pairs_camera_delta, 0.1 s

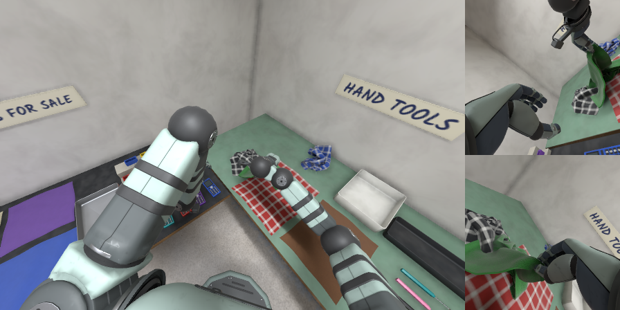R 157 53 697, 12 52 85, 58 -73 37, 0, tips 12 39 102, 17 50 106, 2 48 104, -11 43 102. L -107 74 635, 26 16 95, -38 92 -5, 43, tips 12 -11 105, 18 -67 105, 3 -67 105, -11 -68 102. Base. Head 14 48. Camera 1526, 0 -67 -74

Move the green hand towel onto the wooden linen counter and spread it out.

R: position x=+5 y=-16 z=-14 rotation rx=+1.4 ry=-0.2 rz=-2.5 thumb thumb_x=+4 thumb_y=+21 thumb_z=-12 index index_x=-1 index_y=-17 index_z=-7 middle middle_x=+1 middle_y=-7 middle_z=-3 ring ring_x=+0 ring_y=+0 ring_z=+0 | L: position x=+0 y=+0 z=+0 grip=+1 thumb thumb_x=+0 thumb_y=+0 thumb_z=+0 index index_x=+0 index_y=+1 index_z=+0 middle middle_x=+0 middle_y=+1 middle_z=+0 ring ring_x=+0 ring_y=+0 ring_z=+0 | base forward=+0 left=+0 turn_left=+0.0
